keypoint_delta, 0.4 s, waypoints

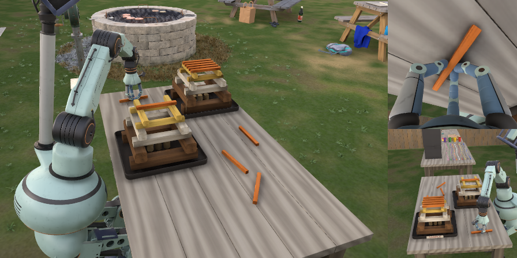R -319 748 1560, 2 100 -5, 42 -5 -91, 9, tips 0 -18 146, 6 8 142, -6 8 142. Base. Camera 763, 1 52 86, 100 -2 0

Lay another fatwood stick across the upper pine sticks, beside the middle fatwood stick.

R510460469504499494496501510t500512495i495493497m506492496 B501500500
